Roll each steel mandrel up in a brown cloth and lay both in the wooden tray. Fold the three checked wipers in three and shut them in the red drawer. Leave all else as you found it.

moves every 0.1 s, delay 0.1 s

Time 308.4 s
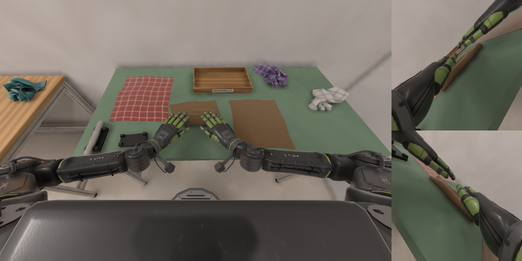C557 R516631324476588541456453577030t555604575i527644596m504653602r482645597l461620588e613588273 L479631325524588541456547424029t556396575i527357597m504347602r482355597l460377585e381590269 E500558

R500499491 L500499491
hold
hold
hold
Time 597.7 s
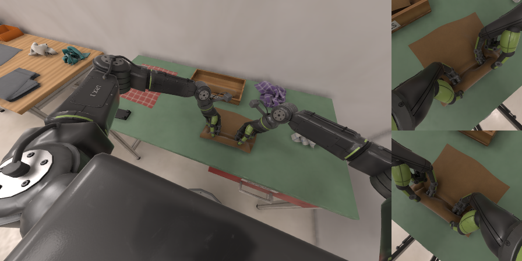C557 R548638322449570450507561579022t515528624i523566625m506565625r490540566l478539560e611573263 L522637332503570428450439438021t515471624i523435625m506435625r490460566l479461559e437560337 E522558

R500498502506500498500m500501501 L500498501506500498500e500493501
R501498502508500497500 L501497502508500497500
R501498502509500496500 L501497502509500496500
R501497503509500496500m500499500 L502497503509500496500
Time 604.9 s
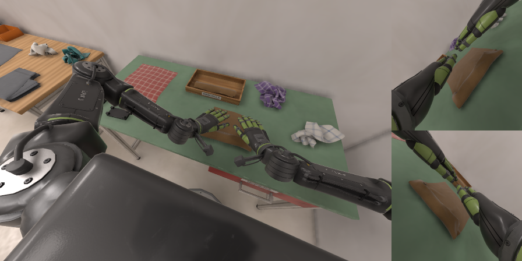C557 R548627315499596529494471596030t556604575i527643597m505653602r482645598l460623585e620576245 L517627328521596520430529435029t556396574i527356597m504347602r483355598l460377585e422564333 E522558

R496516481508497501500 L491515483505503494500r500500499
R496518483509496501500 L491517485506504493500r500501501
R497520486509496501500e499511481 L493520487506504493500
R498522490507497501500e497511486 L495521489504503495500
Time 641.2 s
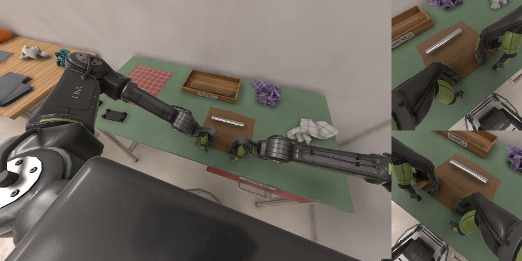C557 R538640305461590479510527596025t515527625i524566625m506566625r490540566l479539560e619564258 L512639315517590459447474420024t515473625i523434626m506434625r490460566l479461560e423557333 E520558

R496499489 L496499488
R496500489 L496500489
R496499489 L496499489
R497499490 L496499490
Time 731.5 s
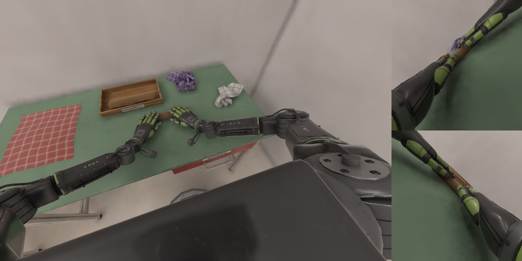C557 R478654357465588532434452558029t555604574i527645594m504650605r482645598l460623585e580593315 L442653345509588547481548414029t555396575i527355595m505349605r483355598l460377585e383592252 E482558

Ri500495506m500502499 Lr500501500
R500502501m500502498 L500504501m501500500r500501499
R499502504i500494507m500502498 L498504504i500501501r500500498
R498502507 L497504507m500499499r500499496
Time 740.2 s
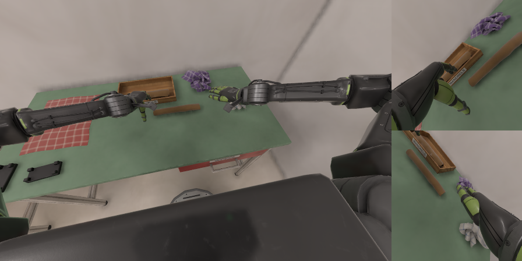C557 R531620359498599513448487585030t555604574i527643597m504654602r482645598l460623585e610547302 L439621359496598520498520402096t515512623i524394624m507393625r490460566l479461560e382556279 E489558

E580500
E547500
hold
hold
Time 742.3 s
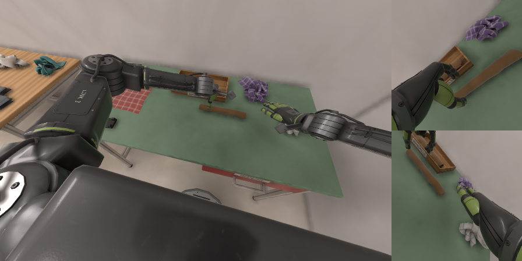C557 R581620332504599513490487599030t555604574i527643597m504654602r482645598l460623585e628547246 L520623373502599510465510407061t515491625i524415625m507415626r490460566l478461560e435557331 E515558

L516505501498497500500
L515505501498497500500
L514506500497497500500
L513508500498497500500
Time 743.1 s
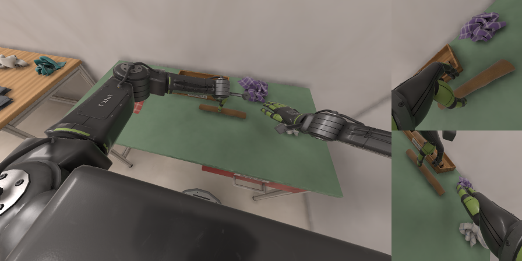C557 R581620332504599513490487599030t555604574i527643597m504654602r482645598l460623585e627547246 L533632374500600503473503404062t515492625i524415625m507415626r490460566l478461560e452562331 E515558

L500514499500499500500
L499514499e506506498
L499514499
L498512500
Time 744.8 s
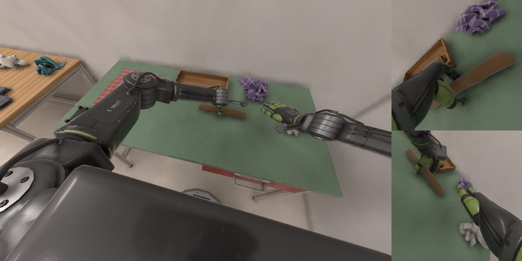C557 R581620332504599513490487599030t555604574i527643597m504654602r482645598l460623585e628547247 L534642374500600502474502403049t514491624i524426625m506427625r490460566l478461560e456568330 E515558

Li500505500m500505500
Li500505500m500505500
Li500505500m500505500
Li500505500m500505500
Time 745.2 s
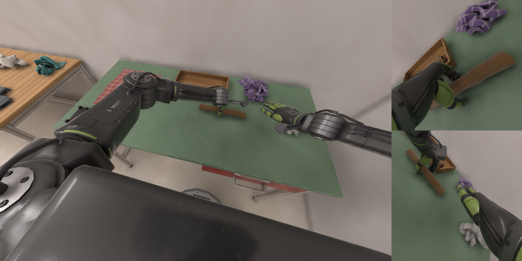C557 R581620332504599513490487599030t555604574i527643597m504654602r482645598l460623585e628547247 L534642374500600502474502403045t515492624i524431625m506432625r490460566l478461560e456568330 E515558

Li500506500m500506500
Li500506500m500506500
Li500506500m500506500
Li500507499m500507499
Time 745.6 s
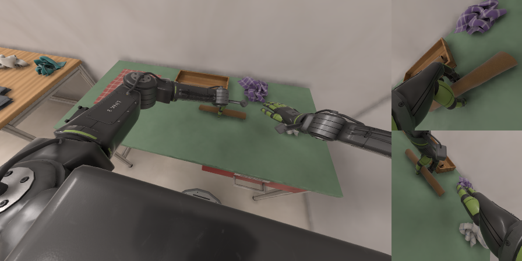C557 R581620332504599513490487599030t555604574i527643597m504654602r482645598l460623585e628547247 L534642374500600502474502403038t515492624i524438626m507438626r490460566l478461560e456568330 E515558

Li500507499m500507499
Li500507499m500507499
Lm500506500
Li499506500m500506500
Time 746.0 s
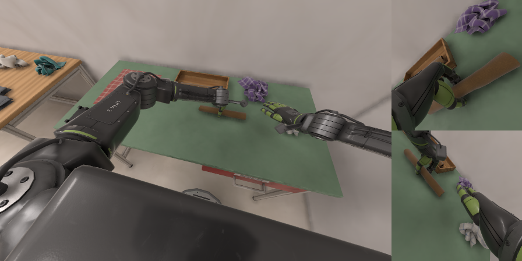C557 R581620332504599513490487599030t555604574i527643597m504654602r482645598l460623585e627547247 L534642374500600502474502403032t515492624i524445626m507445626r490460566l478461560e456568330 E515558

Li499505500m499506500
Li499506499m499506499
Lt501482499i498506498m499507497r500500499l501500499
Lt502469495i497511495m499511493r500500497l501500497
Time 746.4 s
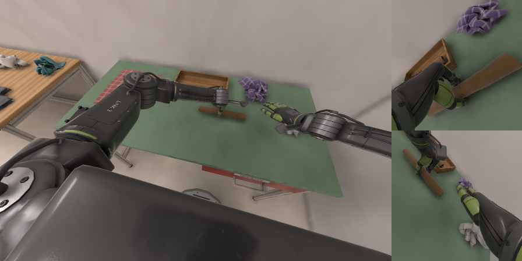C557 R581620332504599513490487599030t555604574i527643597m504654602r482645598l460623585e627547247 L534642374500600503474503403028t515493624i524449626m506450626r490460566l478461560e456568330 E515558

Lt503459491i495515493m498515490
Lm497516491r500500497l501500497
L498500498t502461491r500500497
Li493516493r500500497l501500498
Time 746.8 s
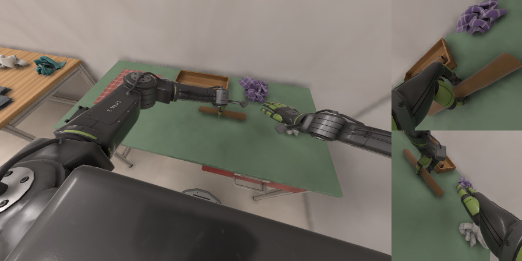C557 R581620332504599513490487599030t555604574i527643597m504654602r482645598l460623585e628547247 L534642374500600503474503403024t515490624i525450625m508451626r490460564l479461557e456568330 E515558

Lt503460491r500500497l500500498
Lt503459490r500500497l500500498
Ll500500498
Lt503458490r500499498l500499498
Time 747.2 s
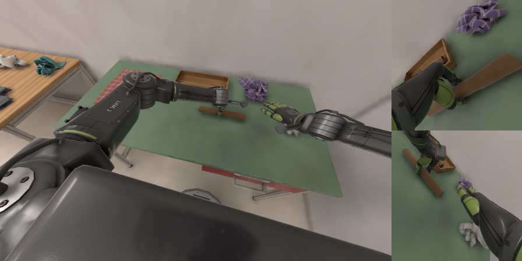C557 R581620332504599513490487599030t555604574i527643597m504654602r482645598l460623585e627547246 L534642374500600503474503403024t515490624i526451625m507451626r491460560l479461554e455568329 E515558

hold
Lr499499498l500499499
L498500499r499499499l500499499
hold
Lr500498499l500499499
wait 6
L498499499
L498497499
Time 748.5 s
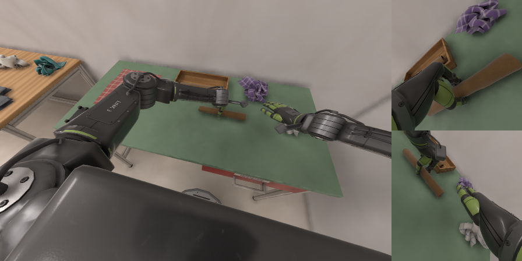C557 R581620332504599513490487599030t555604574i527643597m504654602r482645598l460623585e627547247 L534642374500600503474503403024t515490624i526451625m507451626r490457556l478458551e455568330 E515558

L498495499
L498493499
L499492499m497517490
L500490500
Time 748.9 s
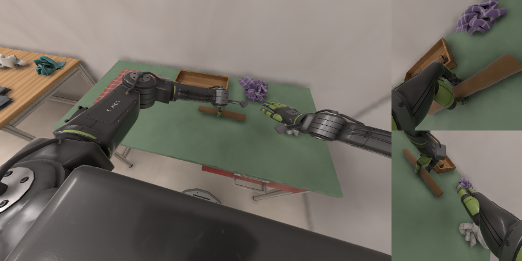C557 R581620332504599513490487599030t555604574i527643597m504654602r482645598l460623585e627547246 L533642373500600503474502403024t514490624i527451625m507451626r490457556l478458551e455568329 E515558

L500490499
L499490499
L499489499
L499489500
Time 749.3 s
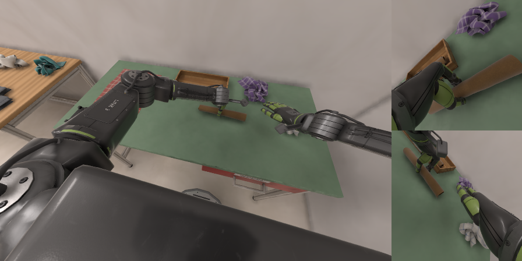C557 R581620332504599513490487599030t555604574i527643597m504654602r482645598l460623585e627547246 L533639373500600503474503403024t514490624i527451625m507450626r490457556l478458551e454567330 E515558

hold
hold
hold
hold
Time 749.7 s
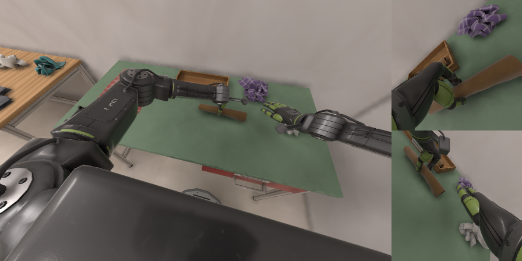C557 R581620332504599513490487599030t555604574i527643597m504654602r482645598l460623585e627547246 L533638373500600503474503403024t513490624i527451625m507450626r490457556l478458551e454566330 E515558

hold
L498495499
hold
L498495499499500500500
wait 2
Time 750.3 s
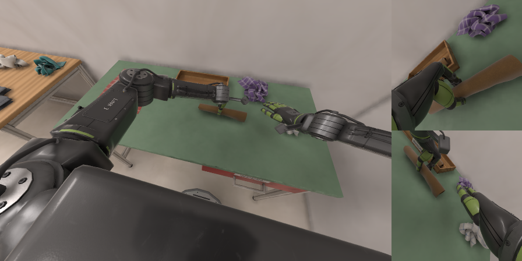C557 R581620332504599513490487599030t555604574i527643597m504654602r482645598l460623585e627547246 L533637373500600502474502403024t513490624i527451625m507450626r490457556l478458551e454566330 E515558

hold
hold
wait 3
L498490500
L497484501500500500500
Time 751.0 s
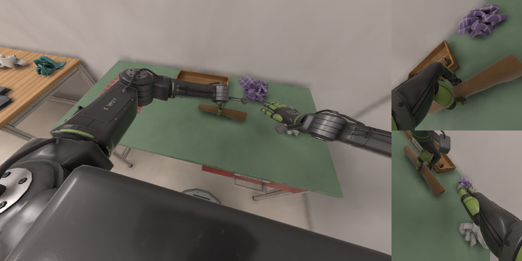C557 R581620332504599513490487599030t555604574i527643597m504654602r482645598l460623585e627547246 L533637373500600502474502403024t513490624i527451625m507450627r490457556l478458551e454566330 E515558

L495480502
L494481502e497489502
L493482504500499500500e497489502
L493484505e497492501
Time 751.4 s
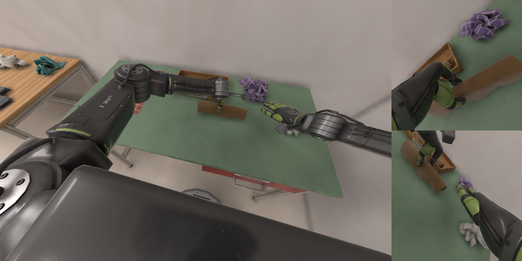C557 R581620332504599513490487599030t555604574i527643597m504654602r482645598l460623585e627547246 L532632375500600503474503403024t513490624i527451625m507450627r490457556l478458551e452563331 E515558

L491488506e496495501
L489490508500500500500e494496501
L487491510e493496501
L485492511e492496500
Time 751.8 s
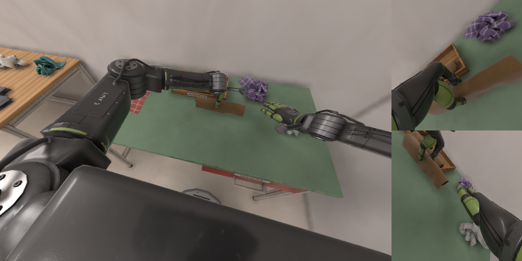C557 R581620332504599513490487599030t555604574i527643597m504654602r482645598l460623585e627547246 L529628377500600503475503403024t513490624i527451625m507450627r490457556l478458551e449560331 E515558

L483492512501500500500e490497500
L481492513e489497500
L481493514e490497500
L480493515e491497500
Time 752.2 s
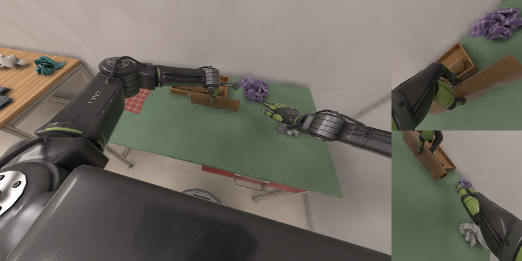C557 R581620332504599513490487599030t555604574i527643597m504654602r482645598l460623585e628547246 L522626384500600504475504403024t513490624i527451625m507450627r490457556l478458551e444559331 E515558

L480493516e491498500
L481494516500499499500e492499499
L482495516e495499500
L483495515e496499499
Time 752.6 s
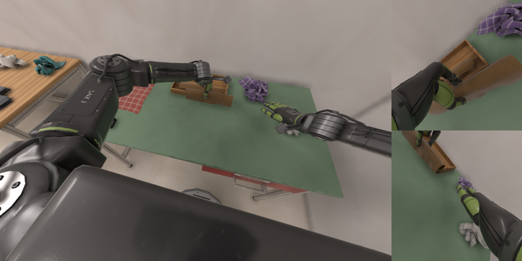C557 R581620332504599513490487599030t555604574i527643597m504654602r482645598l460623585e628547246 L514624391501600504475504403024t513490624i527451625m507450627r490457556l478458551e439558331 E515558

L485496515501500500500e499500500
L488496515e501501500
L488496515e503501500
L489495515e504501500
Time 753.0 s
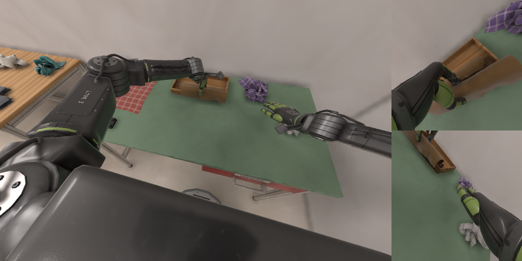C557 R581620332504599513490487599030t555604574i527643597m504654602r482645598l460623585e628547246 L508625398501600505476505403024t513490624i527451625m507450627r490457556l478458551e437558331 E515558

L490496514501500500500e506501500
L491496514e507502500
L492496513e508502500
L493496513e510502500
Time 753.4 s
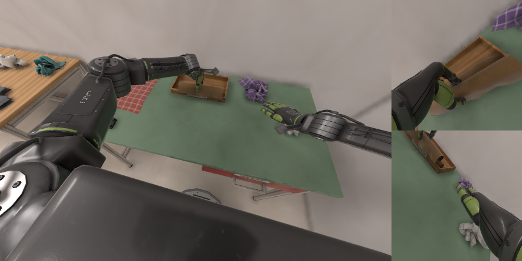C557 R581620332504599513490487599030t555604574i527643597m504654602r482645598l460623585e628547246 L504625406501600506476506403024t513490624i527451625m507450627r490457556l478458551e438559331 E515558

L494496512e510503500
L494495510e509502500
L496495505501499500500e506501500
Le504500500
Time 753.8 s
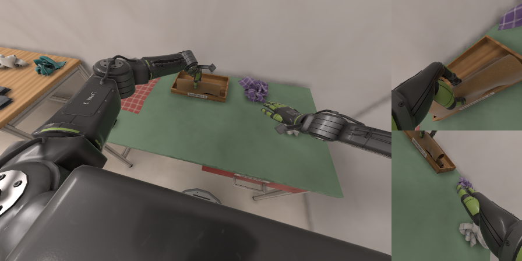C557 R581620332504599513490487599030t555604574i527643597m504654602r482645598l460623585e628547246 L502624412501600506476506403024t513490624i527451625m507450627r490457556l478458551e441560331 E515558

L500496497500500500500
hold
hold
B501500500
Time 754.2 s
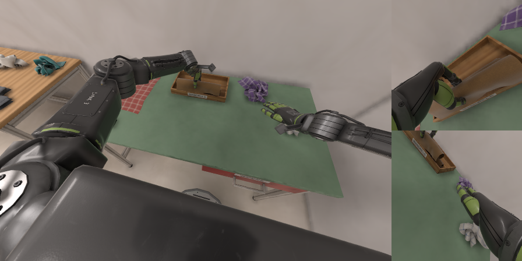C557 R581620332504599513490487599030t555604574i527643597m504654602r482645598l460623585e628547246 L502624412501600507476507403024t513490624i527451625m507450627r490457556l478458551e441560331 E515558

B502500500
B504500500
B505500500
B507500500
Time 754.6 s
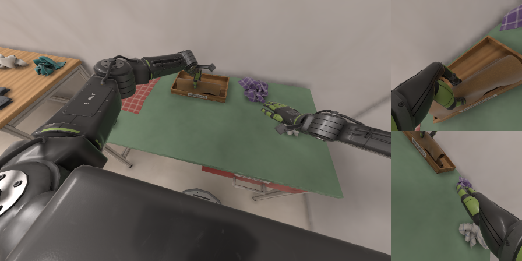C557 R581620332504599513490487599030t555604574i527643597m504654602r482645598l460623585e628547246 L502624412501600507476507403024t513490624i527451625m507450627r490457556l478458551e441560332 E515558

B508500500
B509500500
B510500500
B510500500
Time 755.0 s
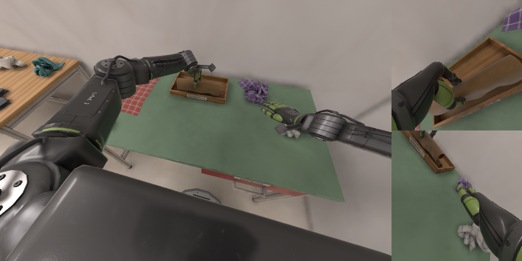C557 R581620332504599513490487599030t555604574i527643597m504654602r482645598l460623585e628547246 L502624412501600507476507403024t513490624i527451625m507450627r490457556l478458551e442560332 E515558

B510500500
B510500500
B510500500
B509500500
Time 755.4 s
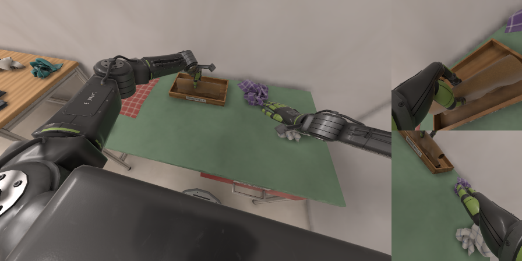C557 R581620332504599513490487599030t555604574i527643597m504654602r482645598l460623585e628547246 L502624412501600507476507403024t513490624i527451625m507450627r490457556l478458551e441560331 E515558

B508500500
B507500500
B506500500
B505500500
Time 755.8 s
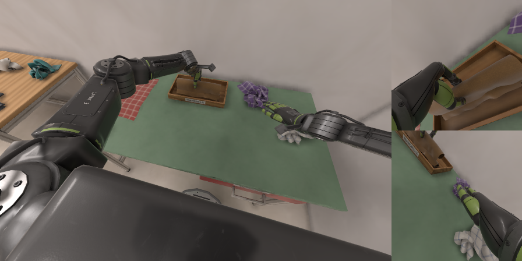C557 R581620332504599513490487599030t555604574i527643597m504654602r482645598l460623585e628547245 L501624412501600507476507403024t513490624i527451625m507450627r490457556l478458551e441560331 E515558

B504500500
hold
B504500500
B513500500
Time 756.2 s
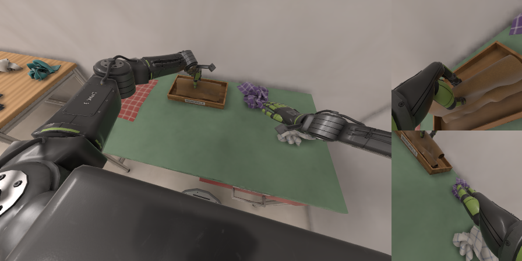C557 R581620332504599513490487599030t555604574i527643597m504654602r482645598l460623585e628547245 L501624412501600507476507403024t513490624i527451625m507450627r490457556l478458551e441560331 E515558

B523500500
B525500500
B518500500
hold
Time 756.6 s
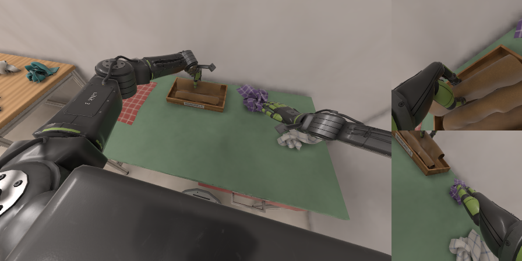C557 R581620333504599513490487599030t555604574i527643597m504654602r482645598l460623585e628547247 L502624413501600507476507403024t513490624i527451625m507450627r490457556l478458551e442560332 E515558

hold
hold
hold
hold
